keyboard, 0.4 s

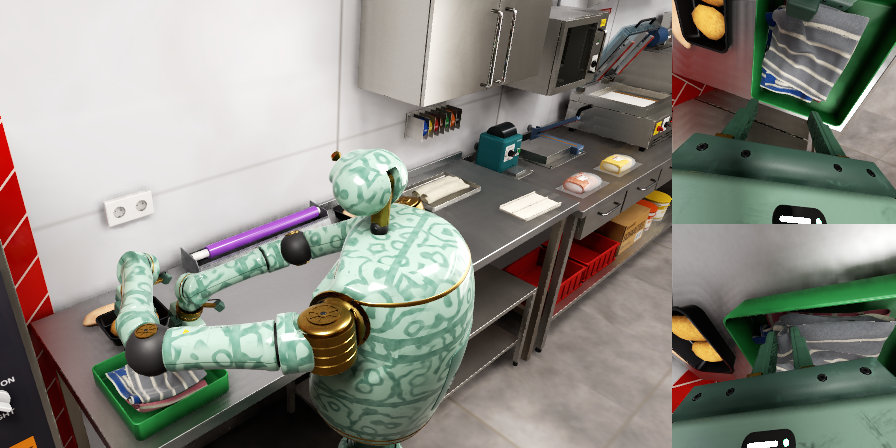R -396 1041 1187, -27 96 8, 65 24 -72, 20. L -467 898 1063, -23 97 13, 65 25 -72, 70. Base. Camera 1105, 1 48 88, 100 -3 0

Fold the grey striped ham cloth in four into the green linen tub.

R> d1 s1 x12
